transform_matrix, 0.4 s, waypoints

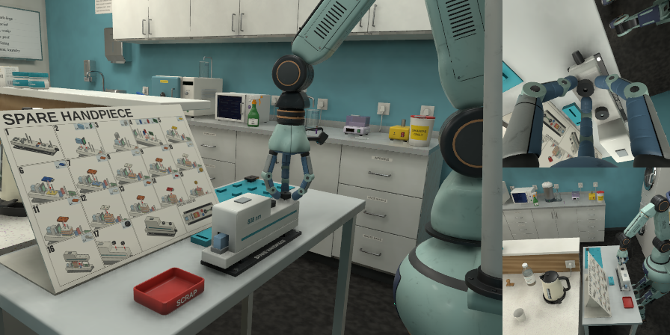R 315 57 91, 0 0 -100, -54 84 0, 29, tips 0 -23 146, 20 11 147, -20 12 146. Base. Camera -75 800 327, 53 -82 -22, -83 -55 4
matrix: -0.841 -0.542 -0.002 0.315 -0.542 0.841 0.001 0.057 0.001 0.002 -1.000 0.091; gripper: 0.029; thumb: 0.000 -0.023 0.146; index: 0.020 0.011 0.147; middle: -0.020 0.012 0.146
base: 0.000 0.000 0.000

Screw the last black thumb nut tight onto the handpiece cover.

matrix: -0.168 -0.986 0.004 0.316 -0.986 0.168 -0.001 0.057 0.000 -0.004 -1.000 0.091; gripper: 0.021; thumb: 0.000 -0.018 0.146; index: 0.016 0.009 0.147; middle: -0.017 0.010 0.146
